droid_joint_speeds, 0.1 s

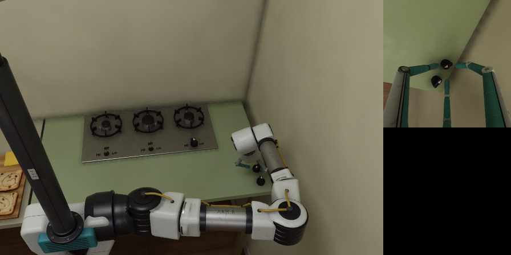R joints 76 111 -81 108 -110 67 -89, 359 -674 64, 26 -38 -89, 0 -92 39, 51, tips 0 -32 199, 28 16 199, -28 16 199. Torso joints 337. Base. Camera -443 -243 1227, 66 -12 -74, -15 -99 3

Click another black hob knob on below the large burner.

[-0.01, -0.06, 0.02, -0.12, 0.09, 0.05, -0.12, 0.71, 0.000, 0.000, 0.000, 0.000, 0.000, 0.000, 0.000, 0.000, 0.000, 0.000, 0.000, 0.000, 0.00]
